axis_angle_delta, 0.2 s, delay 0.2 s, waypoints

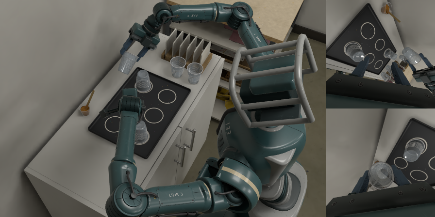R 600 -136 993, 38 51 -77, -65 -45 -62, 61. L 471 71 988, 35 -52 -78, 43 -64 63, 62. Base. Camera 26 707 2002, 27 -54 -80, -88 -48 3

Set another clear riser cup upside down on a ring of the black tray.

right position: -4.4 5.3 -1.1; rotation: 1.00 0.00 0.01 18.5; gripper: 6.0
left position: 1.7 -0.1 -0.4; rotation: -0.94 0.24 0.24 19.0
base: 0.0 0.0 0.0
